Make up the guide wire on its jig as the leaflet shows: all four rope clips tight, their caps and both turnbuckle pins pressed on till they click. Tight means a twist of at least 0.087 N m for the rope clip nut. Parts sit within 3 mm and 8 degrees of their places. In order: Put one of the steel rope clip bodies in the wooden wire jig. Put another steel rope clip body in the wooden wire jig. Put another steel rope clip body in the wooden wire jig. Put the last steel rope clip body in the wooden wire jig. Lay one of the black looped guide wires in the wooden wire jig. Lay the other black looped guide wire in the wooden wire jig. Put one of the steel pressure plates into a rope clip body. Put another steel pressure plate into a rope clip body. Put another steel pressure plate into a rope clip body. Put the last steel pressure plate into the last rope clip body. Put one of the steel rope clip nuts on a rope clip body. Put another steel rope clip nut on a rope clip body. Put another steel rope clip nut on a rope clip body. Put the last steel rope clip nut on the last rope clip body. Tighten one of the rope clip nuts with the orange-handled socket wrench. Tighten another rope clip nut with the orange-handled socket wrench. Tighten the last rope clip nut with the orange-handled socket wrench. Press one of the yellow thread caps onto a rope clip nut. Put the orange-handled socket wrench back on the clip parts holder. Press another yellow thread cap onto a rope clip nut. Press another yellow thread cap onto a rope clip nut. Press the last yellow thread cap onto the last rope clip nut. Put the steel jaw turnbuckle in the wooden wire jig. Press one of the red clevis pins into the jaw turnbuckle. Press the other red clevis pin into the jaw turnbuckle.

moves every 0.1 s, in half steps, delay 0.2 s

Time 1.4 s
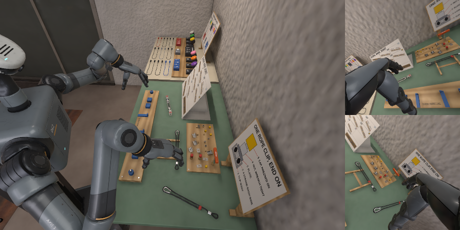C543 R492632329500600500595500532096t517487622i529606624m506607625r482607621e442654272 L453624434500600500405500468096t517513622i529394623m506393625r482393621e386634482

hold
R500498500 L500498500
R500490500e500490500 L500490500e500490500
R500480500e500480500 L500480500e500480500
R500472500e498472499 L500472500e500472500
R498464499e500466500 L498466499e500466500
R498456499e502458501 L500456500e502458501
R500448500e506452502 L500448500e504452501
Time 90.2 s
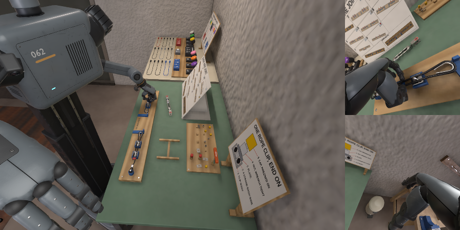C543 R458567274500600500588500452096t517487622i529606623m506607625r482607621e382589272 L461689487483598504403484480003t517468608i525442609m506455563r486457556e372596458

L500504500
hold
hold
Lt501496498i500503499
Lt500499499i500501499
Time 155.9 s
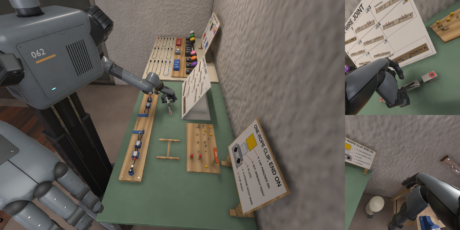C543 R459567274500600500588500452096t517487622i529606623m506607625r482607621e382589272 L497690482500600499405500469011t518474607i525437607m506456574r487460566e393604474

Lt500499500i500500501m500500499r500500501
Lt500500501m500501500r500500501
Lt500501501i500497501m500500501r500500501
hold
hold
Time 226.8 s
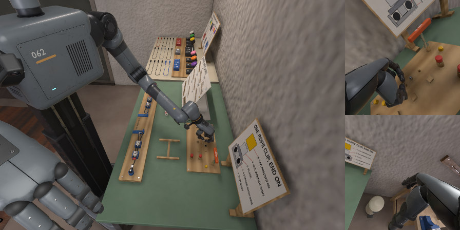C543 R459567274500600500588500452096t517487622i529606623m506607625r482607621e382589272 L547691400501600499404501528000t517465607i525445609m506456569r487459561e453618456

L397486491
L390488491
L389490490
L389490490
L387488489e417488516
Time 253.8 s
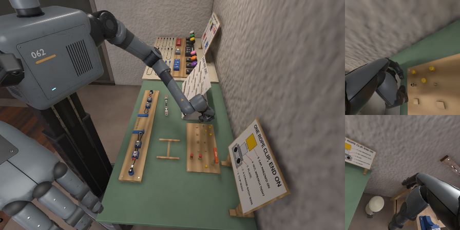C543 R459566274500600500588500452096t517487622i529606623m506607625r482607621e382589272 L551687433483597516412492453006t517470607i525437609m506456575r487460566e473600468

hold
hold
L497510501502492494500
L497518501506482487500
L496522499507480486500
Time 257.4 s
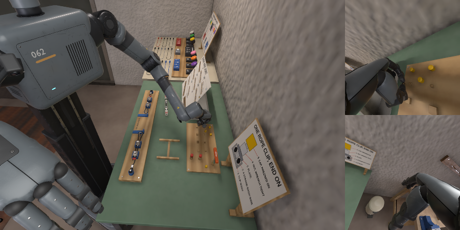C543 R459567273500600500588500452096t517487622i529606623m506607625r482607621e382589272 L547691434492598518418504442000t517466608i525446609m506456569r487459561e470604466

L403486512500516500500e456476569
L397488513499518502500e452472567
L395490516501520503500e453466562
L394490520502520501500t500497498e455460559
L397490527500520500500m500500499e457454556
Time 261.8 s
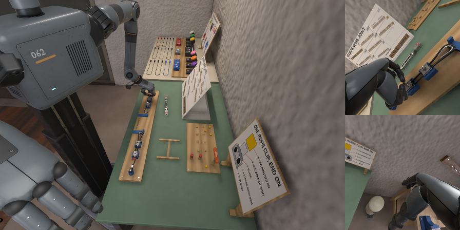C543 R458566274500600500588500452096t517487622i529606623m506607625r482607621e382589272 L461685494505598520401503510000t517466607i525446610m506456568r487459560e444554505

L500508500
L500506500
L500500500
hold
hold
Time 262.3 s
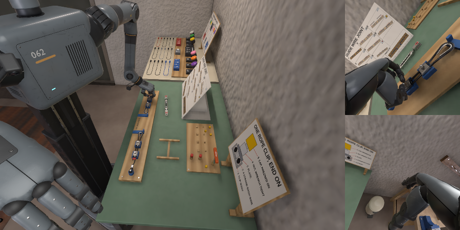C543 R458566273500600500588500452096t517487622i529606623m506607625r482607621e382589272 L461687494505598520401504510000t517466607i525446610m506456568r487459560e443556506

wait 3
Li500502498m500500501r500500501
Lt500499499i500501499
Lt500501500i500499500m500500499r500500499
Lm500500499r500500499
Lt500502500i500498500
Lt500505500i501492500m500500503r500501502
Lm500500505r500501504
Lt500501500m500500505r500501505
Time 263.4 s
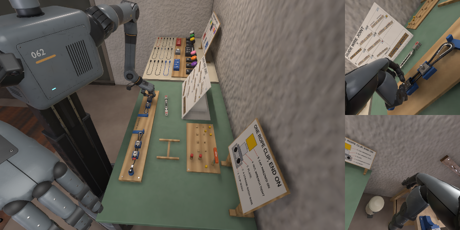C543 R458566274500600500588500452096t517487622i529606623m506607625r482607621e382589272 L461687494505598520401503510002t517468607i525443609m506456568r487459560e443555506

Lm500500504r500500504
Lr500500503
hold
hold
L500484500
L500470500
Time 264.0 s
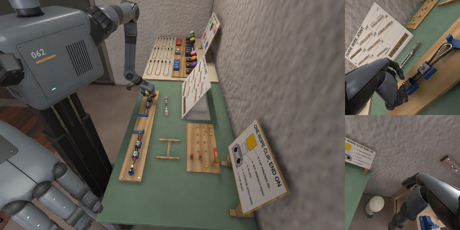C543 R458566274500600500588500452096t517487622i529606623m506607625r482607621e382589272 L461687494505598520401503510006t517469607i525438609m506456574r487460566e443555506

L500464500
L498470499
L501482498
L500494500
hold
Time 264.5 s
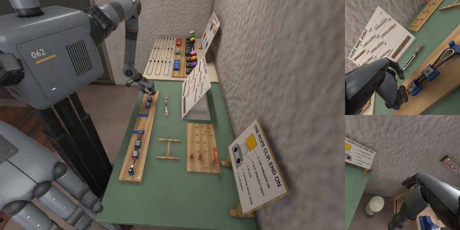C543 R458567273500600500588500452096t517487622i529606623m506607625r482607621e382589272 L461679494505598520401503510006t517469607i525438609m506456574r487460567e447548504

hold
hold
Lt500503504i500496505m500500504
Lt500515513i501482514m500498521
Lt500529516i503466515m500477542
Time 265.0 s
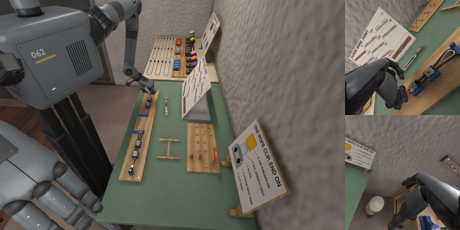C543 R458566274500600500588500452096t517487622i529606623m506607625r482607621e382589272 L461679494505598520401503510007t517470608i525437611m506457575r487460567e447548504

Lt501534511i503466508m500445544
Lt501528503i502475500m500446528
Lt500516498m500459508
Lt500508498m500481500
hold
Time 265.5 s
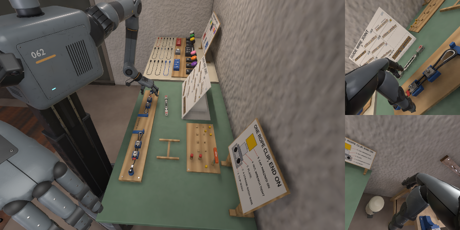C543 R458566274500600500588500452096t517487622i529606623m506607625r482607621e382589272 L461679494505598520401503510096t517510623i529395624m506401626r487460567e447548504

Lm500497499
L500496500t500494502i500503501m500502500
L503482495t500488502i499508501m500508500
L509468487i499511501m500512500
L527468463497500501500t500488500i499510499m500511499
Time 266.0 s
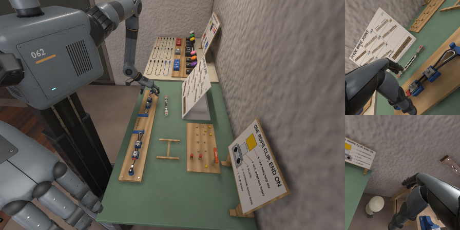C543 R458566274500600500588500452096t517487622i529606623m506607625r482607621e382589272 L461678494505598520401503510096t517510623i529397625m506394625r487460567e448548504

L547476438t500491499m500511499
L560486422497498501500t500491500i500505499m500512500
L563490417497498501500t500489500i499509500m500512501
L562492416496500502500t500487500i499512500m500512500
L563492414494500501500i499511500m500512500
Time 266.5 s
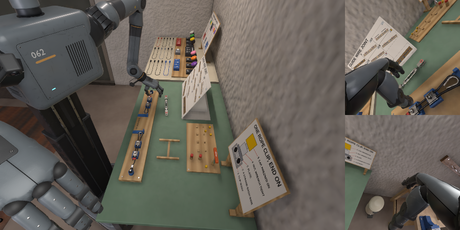C543 R458567273500600500588500452096t517487622i529606623m506607625r482607621e382589272 L472672480504598518400503509064t517493624i527411625m506413624r487460567e454543501

L563494414t500491500i499512500m500511500
L563492414496500499500t500497500i500505500m500505500
L563492414496500499500t500498500i499506500m500504500
L563492414497500501500t500497500i500503500
L564492413494500501500t500497499m500502499e509560494
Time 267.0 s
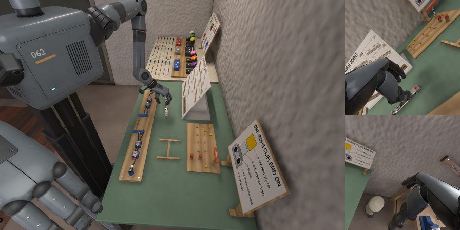C543 R458566274500600500588500452096t517487622i529606623m506607625r482607621e382589272 L489670457504599514400502509036t517480624i526427625m506428625r487460567e454548502

L564492416t501487497i499507498m500507498r500500498e514562490
L564492416496500499500t500498500i500501500m500501500r500500501e516570484
L563492414t499502501i500499500m500498501r500500501e519572479
L563492414497498501500r500500501e529572469
L563492414494498501500i500498500e533568462
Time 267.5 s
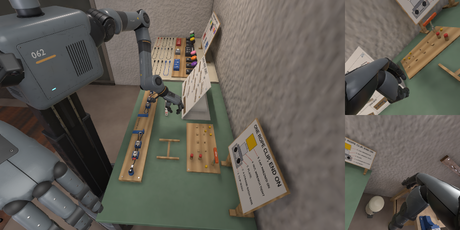C543 R458566274500600500588500452096t517487622i529606623m506607625r482607621e382589272 L508668431503599510400502509026t517474623i525432624m506432624r487460567e458569498

L562494416e535564456
L563492414496500499500e538560448
L563492414496500499500
L563492414494500501500
L564492416
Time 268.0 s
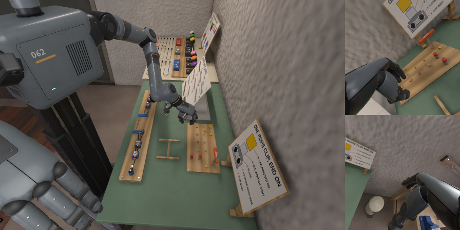C543 R458566274500600500588500452096t517487622i529606623m506607625r482607621e382589272 L523666410502600507400501508030t517477624i526430624m506430625r487460567e466583489

L564492416497500501500
L563492414496500499500e544528424
L562492416496500499500e543520423
L559492419496498499500e538518422
L555494426496498499500e532514425
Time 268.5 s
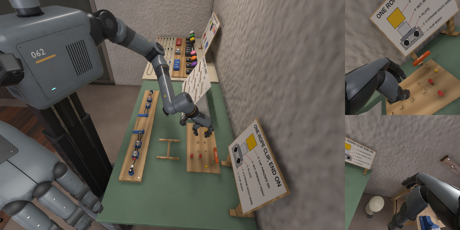C543 R458566274500600500588500452096t517487622i529606623m506607625r482607621e382589272 L542665384500600503400500508031t517477624i526430624m506430625r487460567e479596465

L547496438496500499500
L538500448
L527504463
L518506476498500499500
L508504488
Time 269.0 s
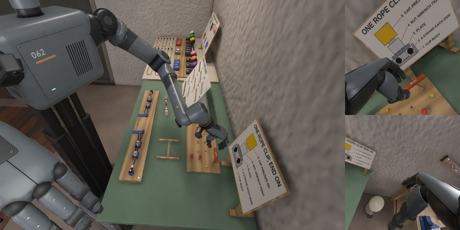C543 R458566273500600500588500452096t517487622i529606623m506607625r482607621e382589272 L553664368500600501400500507031t517477624i526430624m506430625r487460567e485598448

hold
hold
hold
hold
L499510497
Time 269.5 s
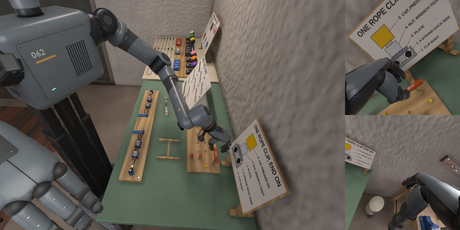C543 R458566274500600500588500452096t517487622i529606623m506607625r482607621e382589272 L554665366500600500400500507031t517477624i526430624m506430625r487460567e486599446

L499518494
L500520493500498500500
L500520493
L499522494
L499524497
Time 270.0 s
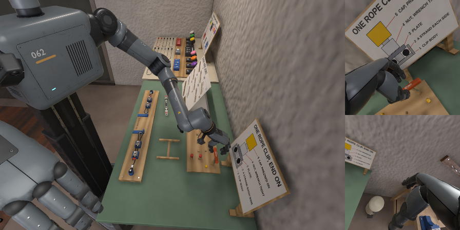C543 R458566274500600500588500452096t517487622i529606623m506607625r482607621e382589272 L555669365500600500400500506031t517477624i526430624m506430625r487460567e485600443

L500520500
L499518502
L500514500
L499512502
hold
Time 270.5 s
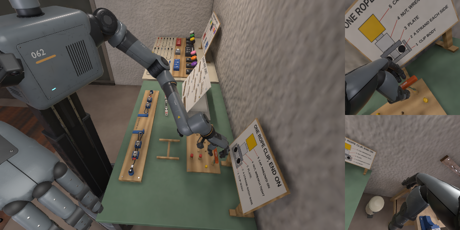C543 R458566274500600500588500452096t517487622i529606623m506607625r482607621e382589272 L554674365500600500400500507031t517477624i526430624m506430625r487460567e484602441

hold
hold
Lt500493500i500504500m500505500
hold
Li500504500m500505500
Lt500495500i500504500m500505500
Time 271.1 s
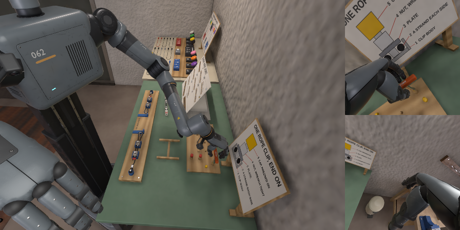C543 R458566274500600500588500452096t517487622i529606623m506607625r482607621e382589272 L554675365500600500400500507026t517474624i525432624m506432625r487460567e484602441

Lt500495500i500504500m500505500
Lt500495500i500504500m500505500
Lt500495500i500505500m500506500
Lt500500499i500505500m500501500
Lt500497499i500501500m500502499
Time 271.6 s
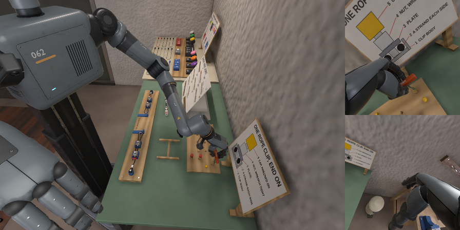C543 R458566274500600500588500452096t517487622i529606623m506607625r482607621e382589272 L554675365500600500400500507012t517467624i525438625m506439625r487460567e484602441

Lt501489497i500502499m500504498r500500499
Lt502481494i500505497m500508496r500500497
Lt503478492i499509496m500510495
Lt502480493r500500497
Lr500500497
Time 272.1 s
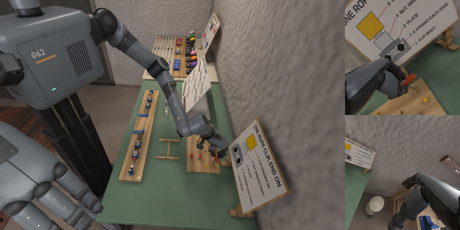C543 R458566274500600500588500452096t517487622i529606623m506607625r482607621e382589272 L554675365500600500400500507009t517465623i525439624m506440625r487460564e484602441

Lr500500497
Li499509497r500500497
hold
Lr500499497
Le478524490
Le459542482
